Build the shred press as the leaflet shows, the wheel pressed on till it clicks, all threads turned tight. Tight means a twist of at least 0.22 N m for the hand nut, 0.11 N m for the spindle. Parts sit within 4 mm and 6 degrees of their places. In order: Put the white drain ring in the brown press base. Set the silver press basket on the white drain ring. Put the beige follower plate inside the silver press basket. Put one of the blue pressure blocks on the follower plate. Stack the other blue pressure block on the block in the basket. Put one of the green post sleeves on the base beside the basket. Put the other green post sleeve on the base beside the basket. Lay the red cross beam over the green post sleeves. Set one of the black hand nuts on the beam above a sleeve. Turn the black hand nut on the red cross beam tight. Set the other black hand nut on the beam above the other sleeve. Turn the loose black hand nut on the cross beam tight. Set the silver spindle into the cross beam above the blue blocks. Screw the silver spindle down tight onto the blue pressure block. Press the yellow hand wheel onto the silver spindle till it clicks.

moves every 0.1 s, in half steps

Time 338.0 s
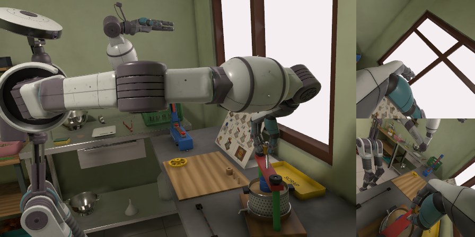C515 R561591471499600502454497589016t521538653i533571654m509579654e476521411 L486476609592517465465497407119t521514652i530370654m506370654e425572648

hold
R500512500
R500524500e501502503
R500530500e501504503
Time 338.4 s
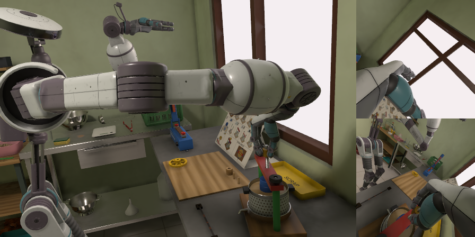C515 R561594471499600502454497589016t521538653i533571654m509579654e476522412 L486476609592517465465497407119t521514652i530370654m506370654e425572648

R499524502500506500500e499506497
R499516502499532502500e478502471
R497502501500562500500e457496441
R498494499500582500500
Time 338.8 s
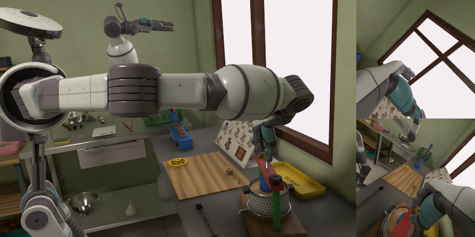C515 R561597471498600501476498597016t521538653i533571654m509579653e472522406 L487476609592517464464497407119t521514652i530370654m506370654e425572648

R498494499500592500500
R499494502502588501500e436492434
R499494502503576499500
R500494500501570498500
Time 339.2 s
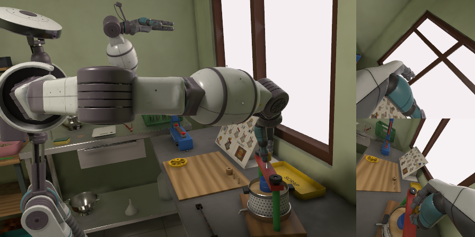C515 R561598472498600501543500590016t520539653i533571654m509580654e460521393 L486476609592516465464497407119t521514652i530370654m506370654e425571648

R500494500501566498500
R500492500501560498500
R500492500500558500500
R500494500500558500500
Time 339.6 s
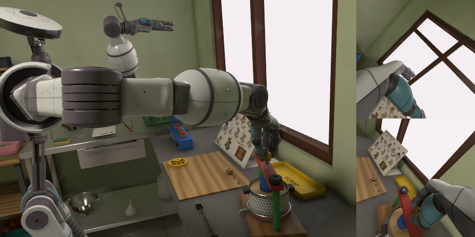C515 R561598473497600502578501562016t520539653i533571654m509580654e454520388 L487476609592517465465497407119t521514652i530370654m506370654e425572648

R500494500500558500500e489512490
R498492499500560500500e496522494
R498494499498564499500e504520501
R500492500498566499500
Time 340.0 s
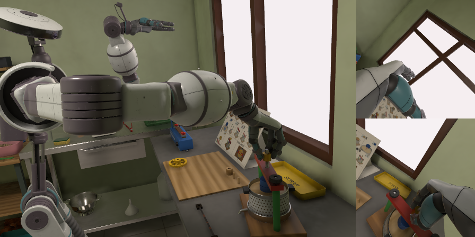C515 R561598473498600503598501522016t520539652i533571654m509581654e453523387 L487476609592517465465497407119t521514652i530370654m506370654e425572648

R500492500498572499500
R500494500497580501500
R500494500497590501500e553482550
R502494501497602503500t502514496m500487495
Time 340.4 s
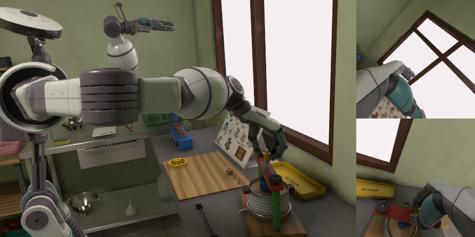C515 R562598473499600503592503461016t521540652i534572654m509581654e461521394 L487476609592517465465497407119t521514652i530370654m506370654e425571648

R502494501497610503500e577478585
R500494500497612503500
R500494500496610505500e573488597
R500494500496610505500
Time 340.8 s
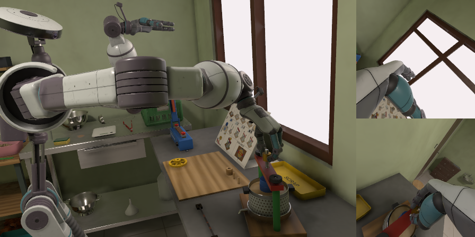C515 R563598472499600504535504406016t521539653i534572654m510581654e476519411 L487476609592517465465497406119t521514652i530370654m506370654e425571648

R498494499496612505500e561504595
R497496501498612506500e553494594
R497496501498604506500e543484586
R497496501498592506500e531476576
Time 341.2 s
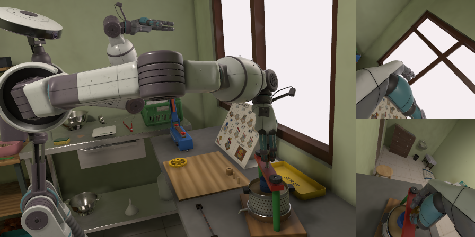C515 R564598471499600503458502409016t522539653i534572654m510580654e486518429 L487476608592517465465497407119t521514652i530370654m506370654e425571648

R497496503499568504500e523476556
R498494506499534502500
hold
hold
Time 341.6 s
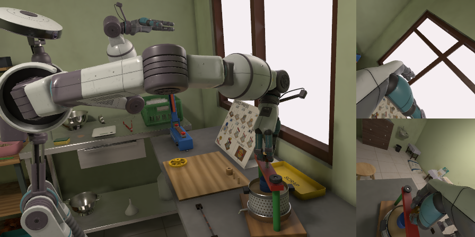C515 R564598471499600502438501421016t522539653i534572654m510580654e489515436 L487476609592517465465497407119t521514652i530370654m506370654e425572648

hold
Rt500508498i499496499m499494498
R496496507t500501500i500499500m500499500
Rt500499500i500501500m500501500
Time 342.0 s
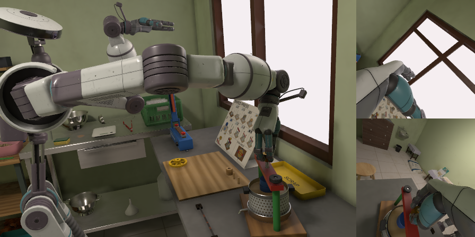C515 R564598471499600502438501421018t523538653i534573655m509581654e489515436 L487476609592517465465497407119t521514652i530370654m506370654e425571648

R494496504
R492496504t499499499i499500499m500501499
R494494504500494500500t499499500i499500500
R495492503500468500500t499496500i499502499m500504500
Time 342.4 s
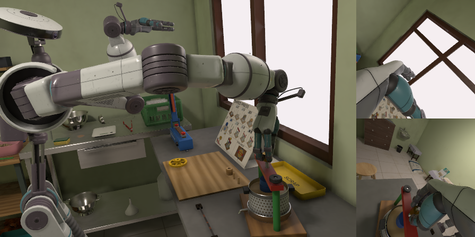C515 R563597472499600502440501420022t523536653i534576655m509582653e488514435 L487476609592517465465497407119t521514652i530370654m506370654e425572648

R497492503500438500500t499494500i499507499m500505501e481478468
R497492501501412498500t499495500i499509498m500503500e474470453
R497494501501398496500t500498500i499509499m500500501e463474435
R496498499501392496500i500503500
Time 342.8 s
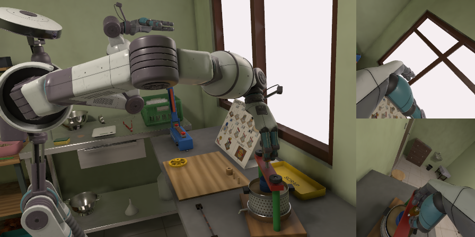C515 R562596472498600502504502400034t522531653i533586654m510586654e483509426 L486476609592516464464497407119t521514652i530370654m506370654e425572648

R499500497501390496500i500499501m500498500
R499500497501390496500e437522398
R499498497501390496500
R499496497501390496500
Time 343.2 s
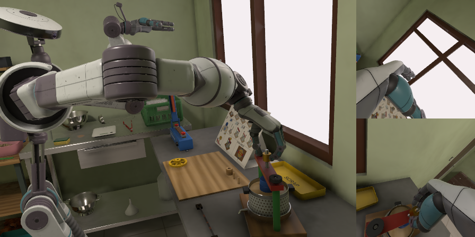C515 R562596472497600501576503435032t522532653i533585655m510584654e471513406 L486476609592517464464497407119t521514652i530370654m506370654e425572648

R499496497504392495500e421528408
R497498497504400495500
R499500497503408497500
R501500496503418497500
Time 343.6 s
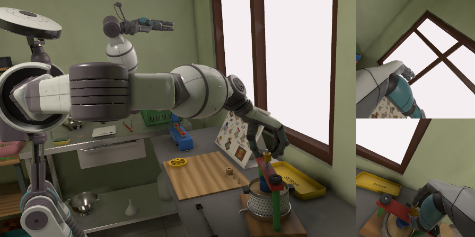C515 R562596472498600501600502501032t522532653i533584655m510584654e458518391 L486476609592516464464497407119t521514652i530370654m506370654e425572648

R503500497503428497500e469510473
R501502496503436497500
R501500498503438499500
R501502496503438499500
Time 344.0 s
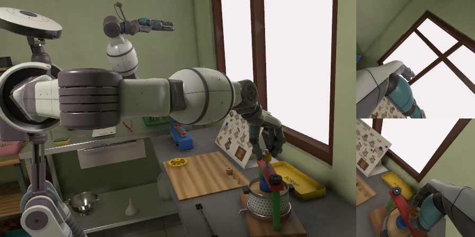C515 R562597472498600501588501548032t522532653i533584655m510584654e453520387 L486476609592517465465497407119t521514652i530370654m506370654e425572648

R503500497503440499500
R503502497503442499500e509524505
R503502499502440501500
R501504496502436501500e523532518
